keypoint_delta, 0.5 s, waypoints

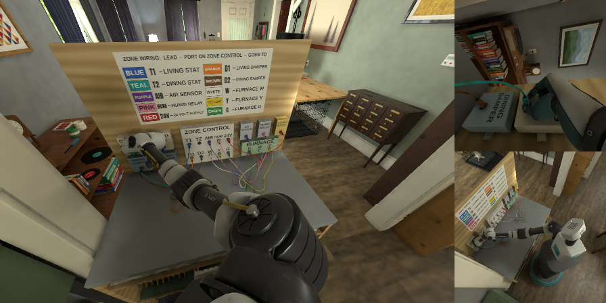R -487 504 620, -40 69 60, -91 -26 -31, 3, tips 18 34 124, 17 60 127, 6 45 63, -10 43 56, -22 42 51. Base. Head -63 39. Camera 1557, 0 63 78, 100 0 0

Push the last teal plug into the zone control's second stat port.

R514476470513501507486494498t497489500i498511499m500498508r500497505l501496505 B500500500
